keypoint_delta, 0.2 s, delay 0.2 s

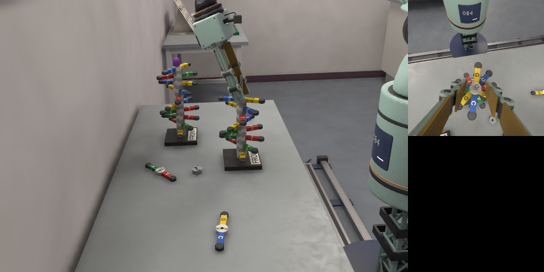R 94 396 1205, 35 93 -11, -31 0 -95, 50. Camera 645, -2 41 91, 100 4 0

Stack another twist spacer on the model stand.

R442468498499500500497500500
